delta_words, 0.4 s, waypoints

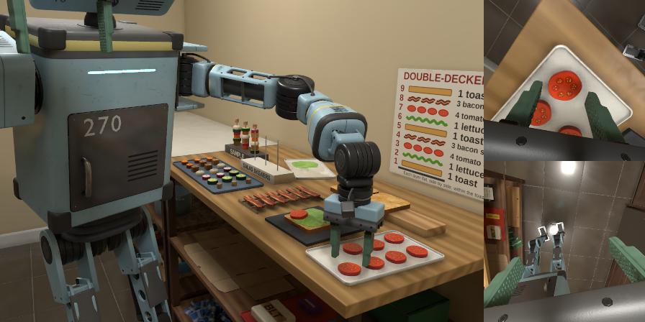R -249 -10 621, 0 100 0, -68 0 -73, 110. L 226 415 799, 0 100 0, -81 0 59, 56. Base. Camera 457, 0 25 97, 100 0 0

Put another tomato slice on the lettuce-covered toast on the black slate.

R up 1 away 1 tipaway 0 L down 23 tipaway 0 B500500500
